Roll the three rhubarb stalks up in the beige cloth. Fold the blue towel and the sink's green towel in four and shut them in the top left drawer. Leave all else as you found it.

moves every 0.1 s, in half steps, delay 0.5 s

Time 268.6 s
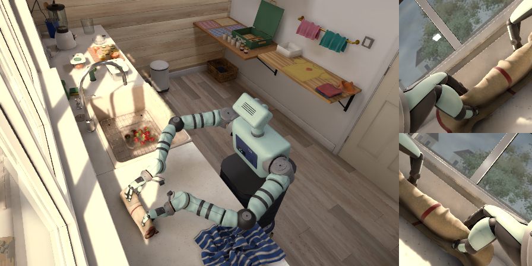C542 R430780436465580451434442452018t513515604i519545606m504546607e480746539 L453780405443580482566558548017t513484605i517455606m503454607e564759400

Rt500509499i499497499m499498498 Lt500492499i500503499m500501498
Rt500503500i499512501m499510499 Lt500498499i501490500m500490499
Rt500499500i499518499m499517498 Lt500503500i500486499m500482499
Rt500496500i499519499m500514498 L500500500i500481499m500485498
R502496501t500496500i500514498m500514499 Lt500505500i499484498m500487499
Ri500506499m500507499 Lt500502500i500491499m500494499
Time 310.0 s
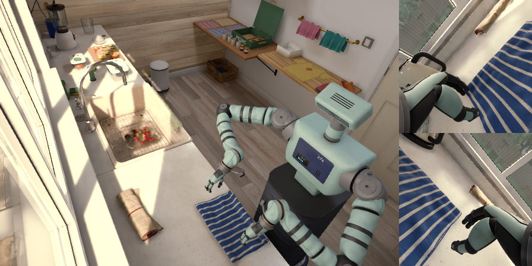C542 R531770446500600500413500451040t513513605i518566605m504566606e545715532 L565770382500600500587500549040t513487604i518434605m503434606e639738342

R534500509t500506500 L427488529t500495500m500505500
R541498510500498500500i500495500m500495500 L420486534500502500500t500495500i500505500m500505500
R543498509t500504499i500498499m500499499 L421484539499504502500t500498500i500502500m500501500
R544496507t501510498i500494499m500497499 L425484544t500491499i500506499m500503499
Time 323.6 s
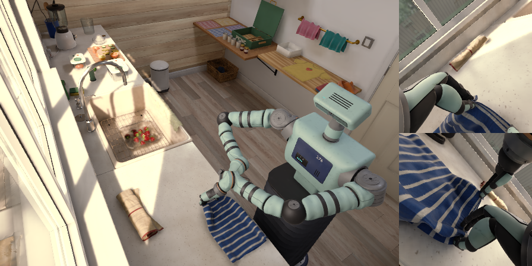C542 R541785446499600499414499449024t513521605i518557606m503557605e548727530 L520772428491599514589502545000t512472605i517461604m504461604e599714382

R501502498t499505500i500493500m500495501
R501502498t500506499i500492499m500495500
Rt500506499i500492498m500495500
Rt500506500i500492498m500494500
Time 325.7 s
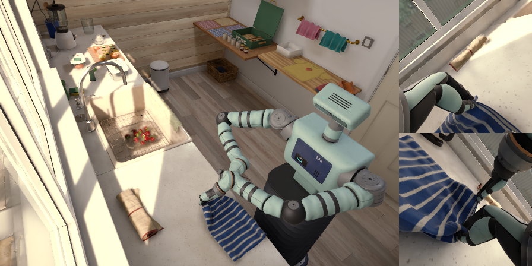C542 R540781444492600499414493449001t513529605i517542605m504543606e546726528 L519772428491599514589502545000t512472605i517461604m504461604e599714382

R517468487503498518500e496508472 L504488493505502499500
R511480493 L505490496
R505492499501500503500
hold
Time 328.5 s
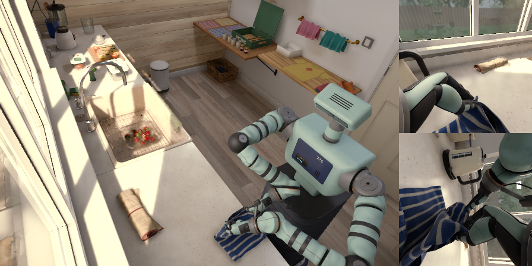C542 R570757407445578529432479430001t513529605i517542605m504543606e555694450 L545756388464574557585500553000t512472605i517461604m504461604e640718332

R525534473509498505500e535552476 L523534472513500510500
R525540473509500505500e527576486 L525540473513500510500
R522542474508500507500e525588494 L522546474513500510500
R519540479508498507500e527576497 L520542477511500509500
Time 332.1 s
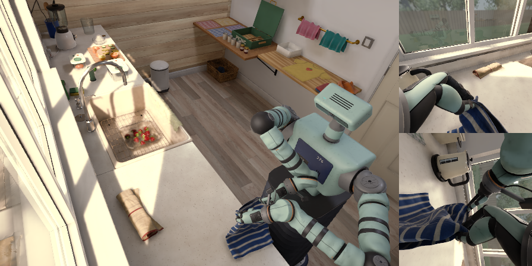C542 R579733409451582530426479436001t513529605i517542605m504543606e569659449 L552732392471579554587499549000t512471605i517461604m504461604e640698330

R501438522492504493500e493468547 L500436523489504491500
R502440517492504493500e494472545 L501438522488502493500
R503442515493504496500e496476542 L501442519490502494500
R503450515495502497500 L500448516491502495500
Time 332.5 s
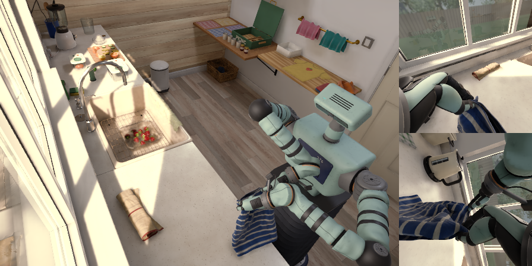C542 R579720413456586527423480439001t513529605i517542605m504543606e567651459 L551720397476584549588497547000t512471605i517461604m504461604e635686333

R502460513496502495500 L499458513493502496500
R500476507 L499474509
R501490503
hold
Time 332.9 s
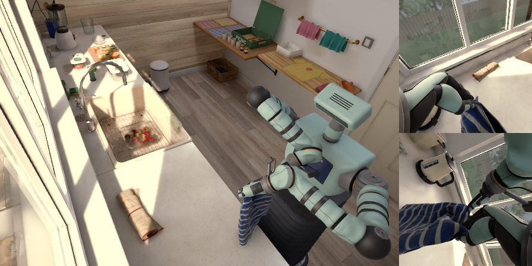C542 R579707417461589523421480443001t513529605i517542605m504543606e566644469 L551707401483589542589496546000t512471605i517461604m504461604e631674339

hold
hold
hold
L503498502
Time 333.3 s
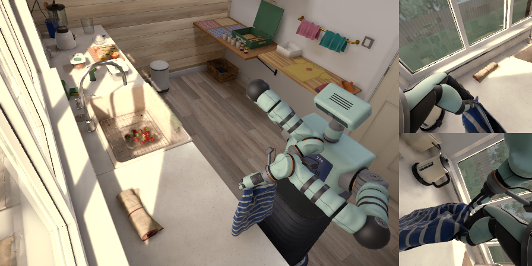C542 R579702418463591521420481444001t513529605i517542605m504543606e566641473 L551701402485590540589495545000t512471605i517461604m504461604e630670341

R501498505
hold
hold
hold
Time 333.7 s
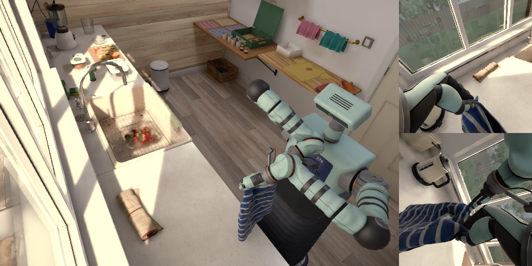C542 R579702418463590521420481444001t513529605i517542605m504543606e566641473 L551702402485590540589495545000t512471605i517461604m504461604e630670341

hold
hold
hold
hold
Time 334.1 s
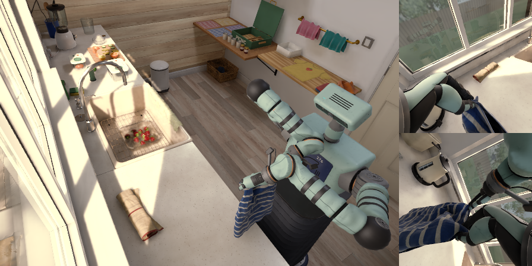C542 R579702418463591521420481444001t513529605i517542605m504543606e566641473 L551702402485590540589495545000t512471605i517461604m504461604e630670341

hold
hold
hold
hold
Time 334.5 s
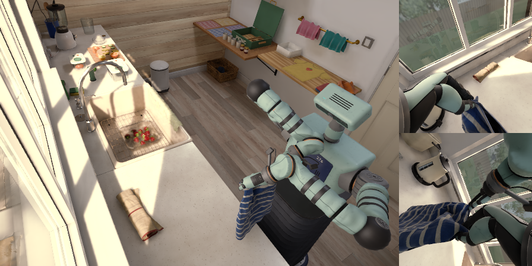C542 R579702418463591521420481444001t513529605i517542605m504543606e566641473 L551702402485590540589495545000t512471605i517461604m504461604e630670341

hold
hold
hold
hold
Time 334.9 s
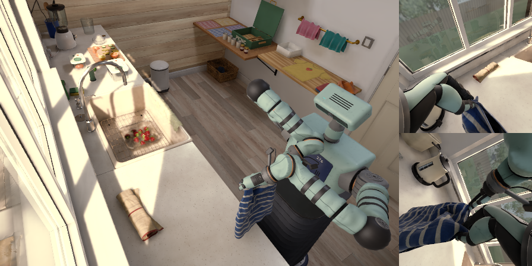C542 R579702418463590521420481444001t513529605i517542605m504543606e566641473 L551702402485590540589495545000t512471605i517461604m504461604e630670341

hold
hold
hold
hold
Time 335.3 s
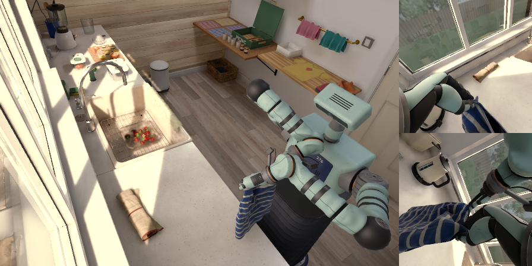C542 R579702418463590521420481444001t513529605i517542605m504543606e566641473 L551702402485590540589495545000t512471605i517461604m504461604e630670341

hold
hold
hold
hold
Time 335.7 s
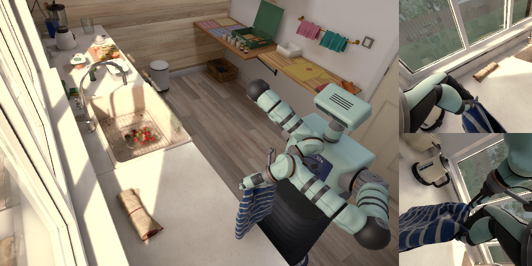C542 R579702418463590521420481444001t513529605i517542605m504543606e566641473 L551702402485590540589495545000t512471605i517461604m504461604e630670341

hold
R488500509496500500500 L486500512497500498500
R472502516494500499500 L469504521493500496500
R459506522493500496500 L457506530491500495500
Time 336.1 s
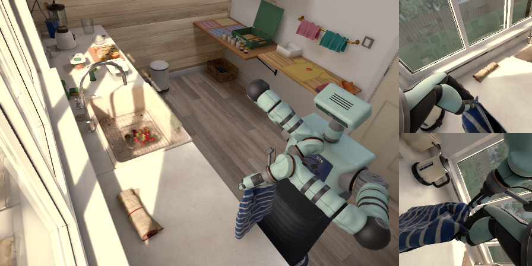C542 R579702418463590521420481444001t513529605i517542605m504543606e566641473 L551702402485590540589495545000t512471605i517461604m504461604e630670341

R454508526493500496500e451534541 L452506534490500497500
R457508526492500498500e454536543 L453506533490500497500
R462508522492500498500e462534540 L458508529493500496500
R475510515494500499500e468532530 L472510520494500499500
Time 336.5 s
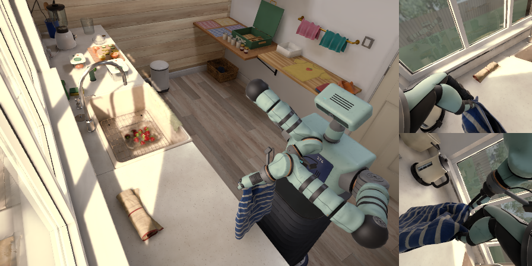C542 R576703419464591519420480444001t513529605i517542605m504543606e563643477 L548702404486592538589495545000t512471605i517461604m504461604e626670344

R486512508 L484512511496500500500
R496522500 L496522502
R504530493 L504530493
R509536489 L509536489
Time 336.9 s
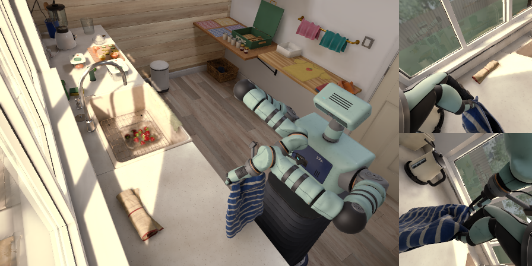C542 R566705424466593514419479445001t513529605i517542605m504543606e553650486 L537705410490594532589494545000t512471605i517461604m504461604e616669354

R510536487 L510536487
R514530485 L512530484
R516524481 L514524480502500501500
R518518478502500501500 L518518478503500502500
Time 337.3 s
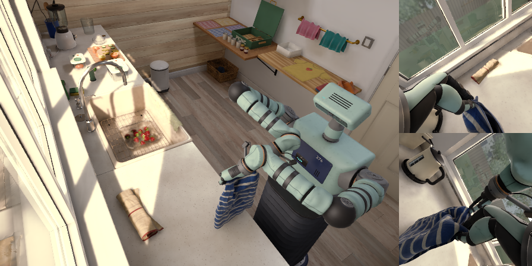C542 R564710425466593512419478446001t513529605i517542605m504543606e550654486 L535710411491595530589495545000t512471605i517461604m504461604e614672356

R521516473503500502500e510512455 L521516473503500502500
R521514468505500503500e511514453 L521514468503500502500
R522514467 L522514467505500503500
R522516467503498502500 L522516467505500503500
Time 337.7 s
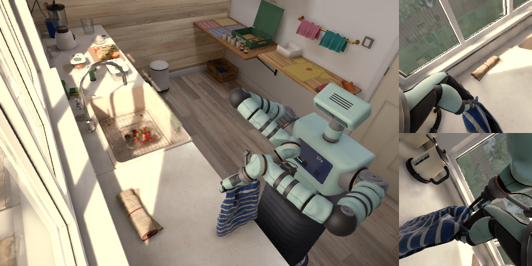C542 R566718421466593513419478445001t513529605i517542605m504543606e551656478 L537718408490595531589495545000t512471605i517461604m504461604e615676352

R521516468503498502500 L521516468503500502500
R522518471503500502500 L521518468503500502500
R522520471 L521520468503500502500
R521522468501500503500e517522459 L523520469503500502500
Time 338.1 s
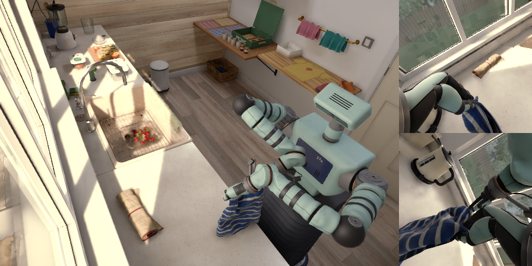C542 R570722414465592516419479445001t513529605i517542605m504543606e555658468 L541722401488593534589495545000t512471605i517461604m504461604e621680344

R522522467502500504500e515530458 L523522469503500502500
R522522467503500502500e519528460 L521524468
R521524468 L521524468503500499500
R522524471502498501500 L521524468
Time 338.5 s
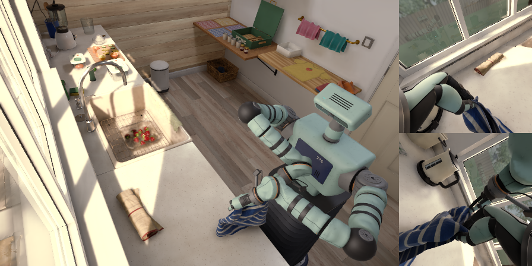C542 R575727407463591519420479444001t513529605i517542605m504543606e560660458 L545727393486592537589496545000t512471605i517461604m504461604e628685338

R522522471 L520522470502500501500
R520524470498500499500 L519524472
R519526472497500498500 L519526472498500499500
R518526473495500497500e509540477 L519526472495500497500
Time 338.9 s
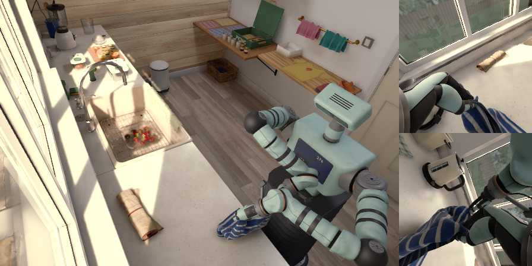C542 R579733399462590521420479444001t513529605i517542605m504543606e565665449 L550732385485591539589495545000t512471605i517461604m504461604e636689332

R518524473494500499500 L519524472493500496500
R516522477495498497500 L516522477495500497500
R513516482495498497500 L513516482497500498500
R510508492 L508508491
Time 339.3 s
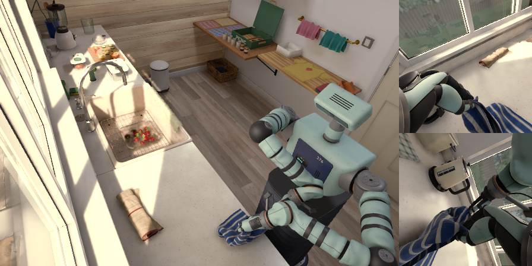C542 R583739391462590521420479444001t513529605i517542605m504543606e570671442 L554738378485591540589495545000t512471605i517461604m504461604e643693329

hold
hold
hold
hold
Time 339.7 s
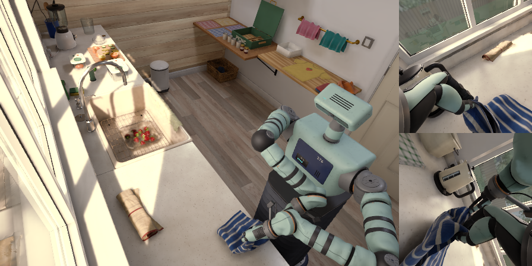C542 R587744385464591518420479444001t513529605i517542605m504543606e572678438 L558744372487592536589495545000t512471605i517461604m504461604e647695327

hold
R498496503 L501496503
hold
hold
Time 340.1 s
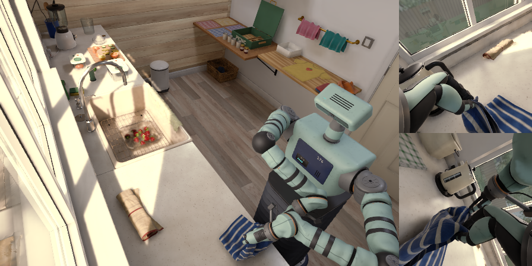C542 R587745385464592517420479444001t513529605i517542605m504543606e573678438 L558744371487592536589495545000t512471605i517461604m504461604e647695327

R502498504
hold
hold
R499480502 L499480502
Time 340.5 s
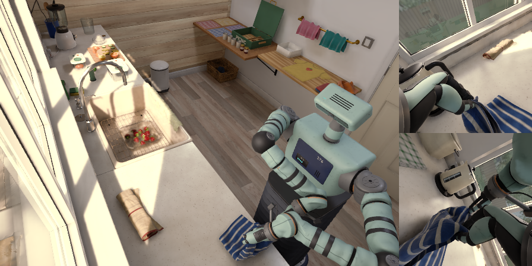C542 R587744385464592517420479444001t513529605i517542605m504543606e572678438 L558744371487592536589495545000t512471605i517461604m504461604e647695327

R497464501 L497464501e499476502
R498454503 L497454501e498470503
R498450503 L497448501
R496444502 L497444501
R496444500e496478511 L497444501
R496446500 L496446500
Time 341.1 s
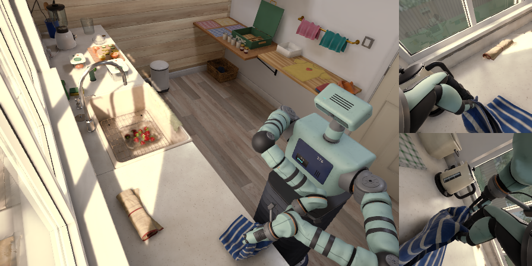C542 R587742385464592517420479444001t513529605i517542605m504543606e572676439 L558742371487592536589495545000t512471605i517461604m504461604e647692327

R496448500 L494448499
R494448499502500501500 L495448497
R495448497 L494446494501500503500
R495446492501500503500e503484506 L493446491
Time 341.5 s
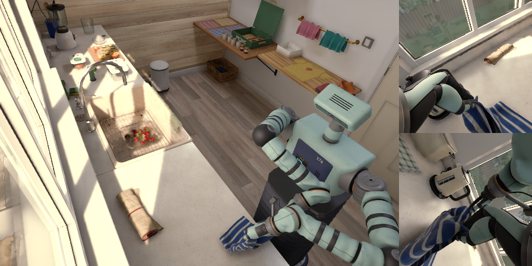C542 R586731385464592517420479444001t513529605i517542605m504543606e572669441 L557731371487592536589495545000t512471605i517461604m504461604e648686328

R493446491e504486505 L493446491502500501500
R493448491502500501500e505488503 L492448490503500502500
R493452491503500502500e507492500 L492452490503500502500
R493458491 L493458491503500502500
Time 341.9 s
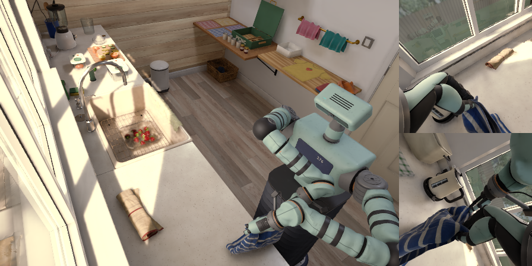C542 R584720384463591518420479444001t513529605i517542605m504543606e572663444 L555720370487592536589495545000t512471605i517461604m504461604e648681329

R497466494 L496464495
R499478497 L498478499501498503500
R501492503
L501498503500500500500
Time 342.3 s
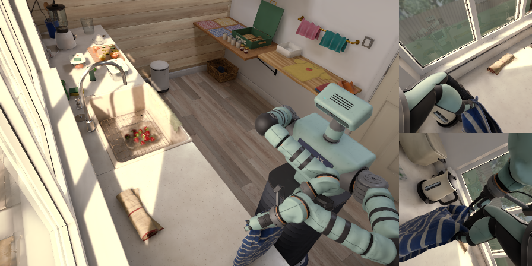C542 R583709381463591519420479444001t513529605i517542605m504543606e574660445 L553709367486591538589495545000t512471605i517461604m504461604e648677330

L501498503
hold
hold
hold
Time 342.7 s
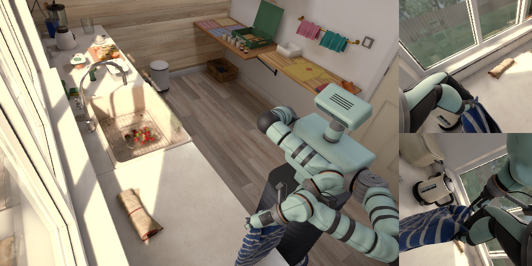C542 R582703379462590520420479443001t513529605i517542605m504543606e575658445 L552703365484590540589496545000t512471605i517461604m504461604e648675330

hold
hold
hold
hold
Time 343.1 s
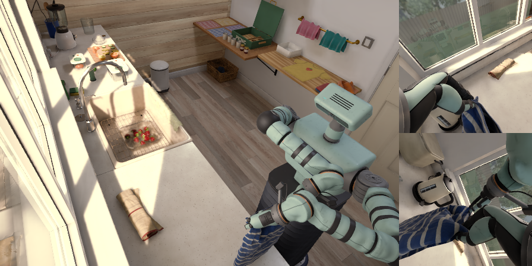C542 R582703379462590520420479443001t513529605i517542605m504543606e575658445 L552703365484590540589496545000t512471605i517461604m504461604e648675330

hold
hold
hold
hold
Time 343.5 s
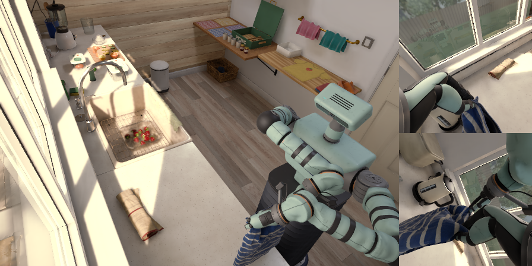C542 R582703379462590520420479443001t513529605i517542605m504543606e575658445 L552703365484590540589496545000t512471605i517461604m504461604e648675330

hold
hold
hold
hold
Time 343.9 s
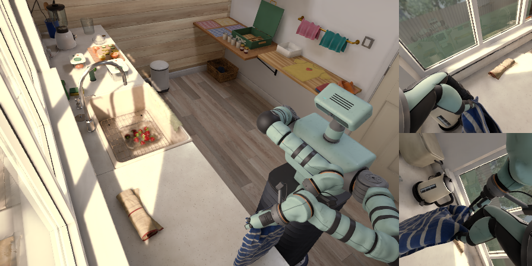C542 R582703379462590520420479443001t513529605i517542605m504543606e575658445 L552703365484590540589496545000t512471605i517461604m504461604e648675330

hold
hold
hold
hold
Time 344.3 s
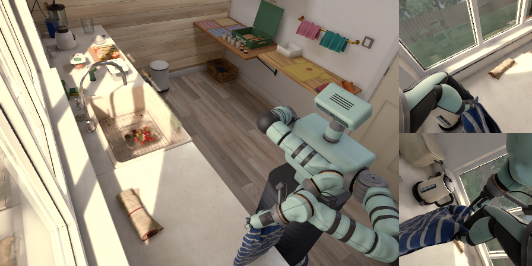C542 R582703379462590520420479443001t513529605i517542605m504543606e575658445 L552703365484590540589496545000t512471605i517461604m504461604e648675330

hold
hold
hold
hold
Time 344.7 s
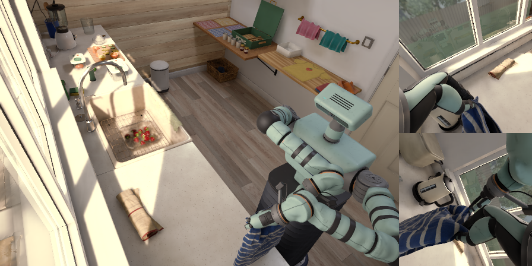C542 R582703379462590520420479443001t513529605i517542605m504543606e575658445 L552703365484590540589496545000t512471605i517461604m504461604e648675330

hold
hold
hold
hold
